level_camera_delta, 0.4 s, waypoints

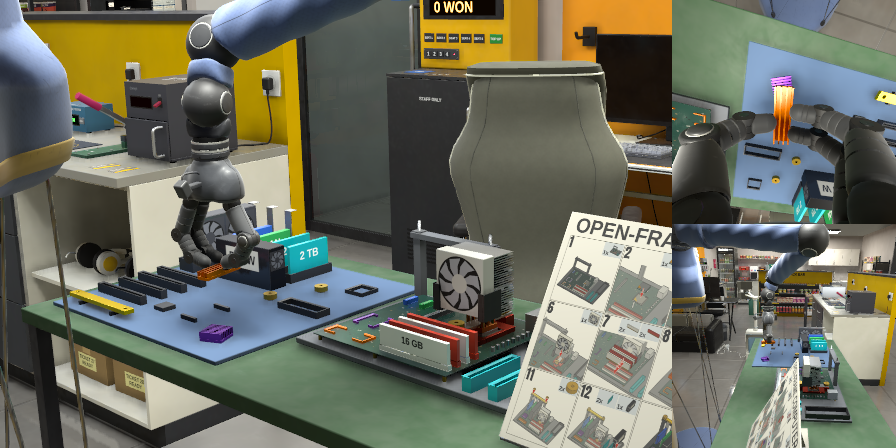R -208 453 1615, 0 100 1, -82 0 57, 14, tips 0 -21 159, 15 16 161, -15 16 161. Base. Camera 577, -1 24 97, 100 4 0

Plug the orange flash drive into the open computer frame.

R585496460500434498486t500513492i500490495m500490495 B500500500
